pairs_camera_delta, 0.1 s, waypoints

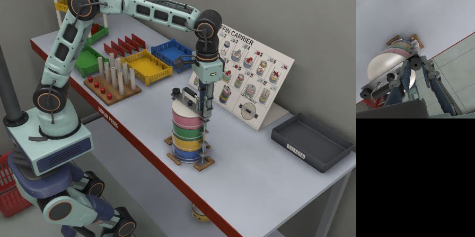R 85 -35 1256, 1 78 63, 34 59 -73, 24. Base. Camera 1011, 0 -78 -63

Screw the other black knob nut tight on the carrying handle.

position x=-1 y=+4 z=+1 rotation rx=+0.8 ry=+38.6 rz=+32.1 grip=-24 | base forward=+0 left=-1 turn_left=+0.0
